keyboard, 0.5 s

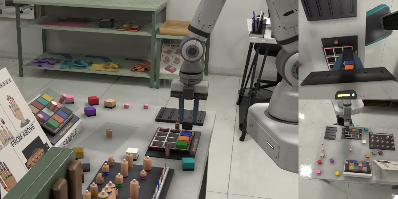R 136 552 1449, 0 100 0, 98 0 -20, 30. Camera 606, 1 32 95, 100 -3 0

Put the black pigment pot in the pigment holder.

> f12 w2 x30
